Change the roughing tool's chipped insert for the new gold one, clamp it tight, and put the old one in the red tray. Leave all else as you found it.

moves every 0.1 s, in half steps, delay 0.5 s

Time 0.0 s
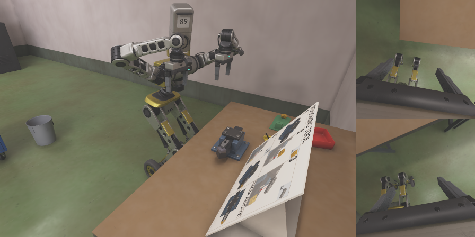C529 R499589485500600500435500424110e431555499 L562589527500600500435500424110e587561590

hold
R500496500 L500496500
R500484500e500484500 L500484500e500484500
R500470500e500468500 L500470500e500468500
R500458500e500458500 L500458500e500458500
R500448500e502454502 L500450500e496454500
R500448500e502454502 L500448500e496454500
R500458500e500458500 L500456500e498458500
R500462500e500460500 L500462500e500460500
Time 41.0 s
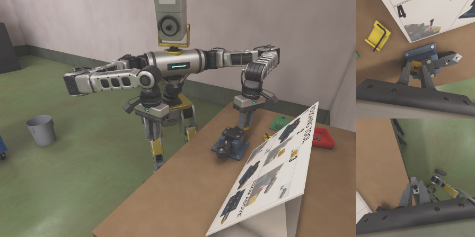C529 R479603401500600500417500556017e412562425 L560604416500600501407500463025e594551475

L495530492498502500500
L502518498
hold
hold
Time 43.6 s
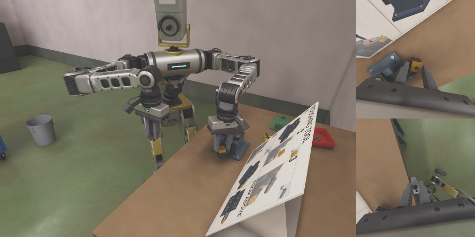C529 R479603401500600500417500556017e412562425 L541615399500600500402500481034e574558463

L532462528495452492500
L542478537491438491500
L549490543487428491500e556470537
L553498549485418491476
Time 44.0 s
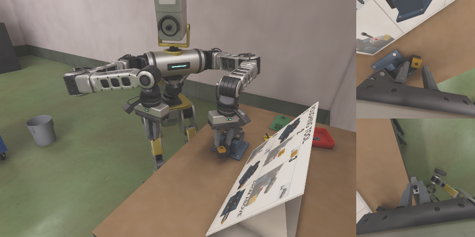C529 R479603401500600500417500556017e412562425 L541607400501600499403501476034e575554464

L557502552482412493500
L559506552478410495500
L559508554474410494500
R508498500 L559506554472410496500
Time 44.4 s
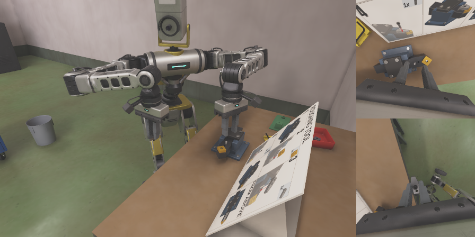C529 R479603401500600500417500556017e412562425 L550601407509599494423503437034e586547470

R526498502 L559506554470412498500
R554498503 L561506554466412500500
R584498503 L561506554464412502500
R602496504e590486473 L559506552462416504500e537502556
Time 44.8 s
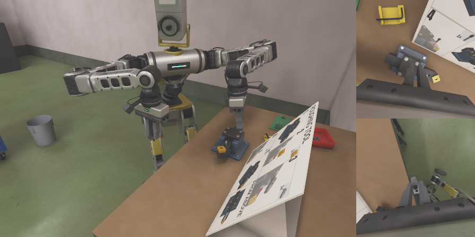C529 R479603401500600500417500556017e412562425 L563602419520597487479491403009e598543481

R610496507 L557508552462418504500e537504558
R614496507 L555508547462424506500e533512556
R614496507 L551514543462432506500
R614496507 L546520535468444506500
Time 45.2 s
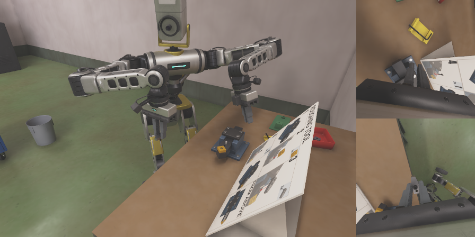C529 R490603401500600500417500555017e422561421 L576603431532593480542467415009e608543493

R612496505500502498500 L538526526474454504500
R604500504 L533534516480468503500
R592504506 L526544504488484501500
R574514505 L516546497496494502500
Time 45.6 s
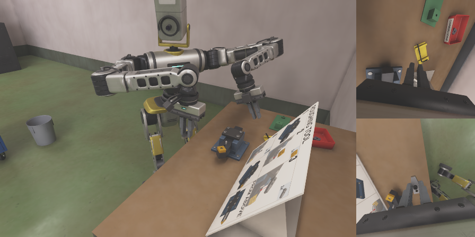C529 R514602403499600500417499556017e445558418 L588606441542587474579451463009e615546506

R550524501 L512542495
R528532500 L506528494
R510534501 L502512496
R502526500
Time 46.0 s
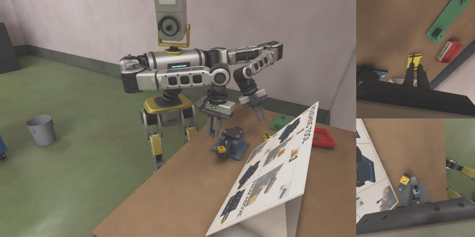C529 R537602404500600501417499556017e468557422 L595613445546584471586450492009e618552512

L500500500
R500502500
hold
hold
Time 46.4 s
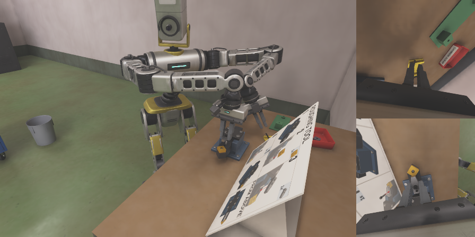C529 R544608405500600500417500556017e475560425 L597619444546584472586450493009e619555511

R498502498
R496506496500498500500
R498510498
R500512500
R500512500
R500512500
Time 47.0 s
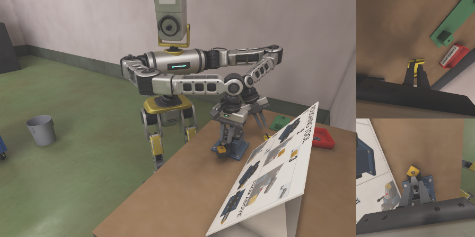C529 R544610405500600500417500556017e475561425 L597619444546584472586450492009e619555511

hold
hold
hold
R500502500500500500515
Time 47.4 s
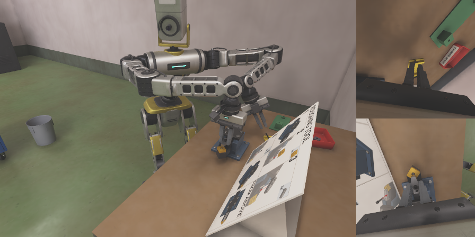C529 R544612404500600500417500555017e475562424 L597619444546584472586450492009e619555511

R500502500500500500507
hold
hold
R500494500
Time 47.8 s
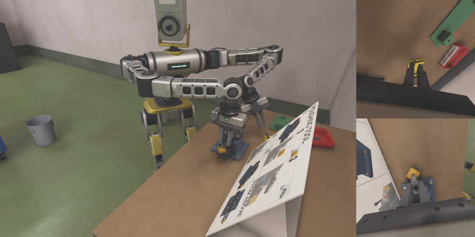C529 R544613404500600500417500556017e475563424 L597619444546584472586450492009e619555511

R500486500
R500484500
hold
R500498500
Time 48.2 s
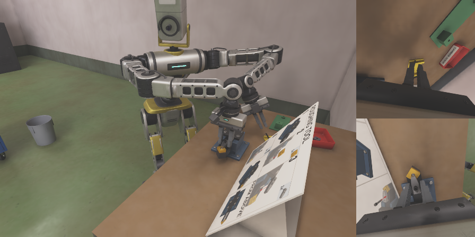C529 R544613404500600500417500556024e475563424 L597619444546584472586450492009e619555511

hold
hold
R500500500500500500488
hold
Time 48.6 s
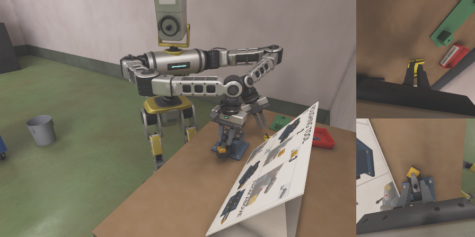C529 R544611404500600500417500556024e475562424 L597619444546584472586450492009e619555511

hold
hold
R508500504
R519498511
R515498515
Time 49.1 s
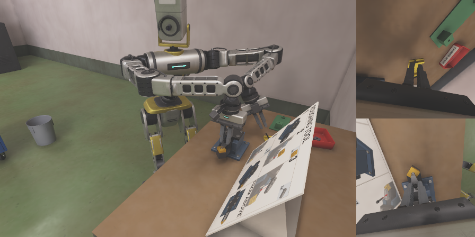C529 R544611404500600500417500556012e475562424 L597619444546584472586450492009e619555511

R499498518
R482500503
R470500474
R473500458
R485500457
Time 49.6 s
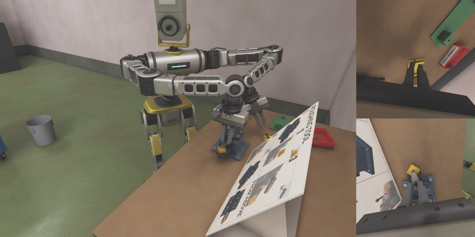C529 R546611406500600500417500556012e477561425 L597619444546584472586450492009e619555511

R513500491
R532500526
R527500542
R510500537
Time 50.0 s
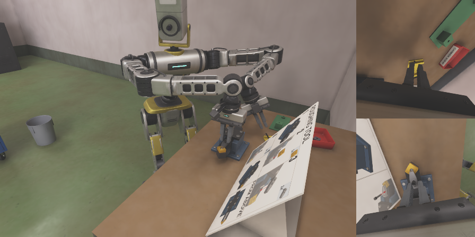C529 R543611403501600501417501555013e473562424 L597620444546584472586450493009e619555511

R484500507
R468500472
R473500456
R485500455
